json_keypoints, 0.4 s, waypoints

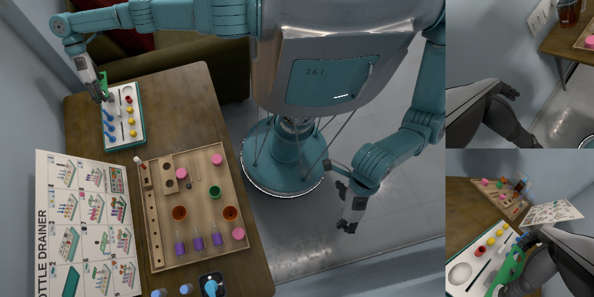R -12 -718 875, 1 -1 -100, 97 22 1, 83, tips 14 -3 124, 24 95 125, 7 95 126. L 420 37 881, -28 0 -96, -96 0 28, 96, tips 15 12 123, 21 -106 124, 4 -106 125. Base. Camera 592 -231 1717, -39 -6 -92, 1 100 -7
{"right": {"points": [-13.4, -716.9, 995.3, -62.6, -729.5, 875.0, 37.9, -706.5, 875.6], "thumb": [14.5, -3.2, 124.1], "index": [24.1, 94.8, 125.4], "middle": [6.8, 94.9, 125.5]}, "left": {"points": [454.4, 37.0, 996.4, 364.8, 37.0, 897.7, 476.1, 36.9, 864.9], "thumb": [15.2, 12.0, 123.1], "index": [21.2, -105.6, 124.2], "middle": [4.1, -106.2, 125.3]}, "base": [0.0, 0.0, 0.000]}

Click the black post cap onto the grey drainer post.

{"right": {"points": [-13.4, -716.8, 999.3, -65.7, -730.2, 879.0, 41.1, -705.7, 879.7], "thumb": [14.5, -6.1, 124.2], "index": [24.0, 99.3, 125.3], "middle": [6.7, 98.3, 125.5]}, "left": {"points": [454.9, 37.3, 996.3, 365.2, 37.0, 897.7, 476.4, 36.9, 864.7]}, "base": [-0.3, 0.6, 0.000]}
